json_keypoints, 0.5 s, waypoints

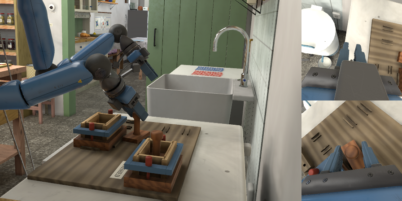R 536 77 95, 38 58 -72, 84 -55 0, 47. L 513 380 168, 68 -1 -73, 0 -100 1, 17. Base. Camera 825 -974 397, -22 95 -23, 97 24 4
{"right": {"points": [491.1, 8.1, 181.6, 508.4, 95.5, 94.5, 564.5, 59.0, 94.7]}, "left": {"points": [431.3, 381.2, 255.8, 513.3, 361.9, 168.3, 513.1, 399.0, 167.8]}, "base": [0.0, 0.0, 0.000]}

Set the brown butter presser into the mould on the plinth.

{"right": {"points": [491.2, 8.1, 181.5, 527.8, 83.1, 94.6, 545.6, 71.4, 94.6]}, "left": {"points": [430.7, 381.2, 255.9, 512.8, 361.9, 168.5, 512.6, 399.1, 168.0]}, "base": [-0.4, 0.1, 0.000]}
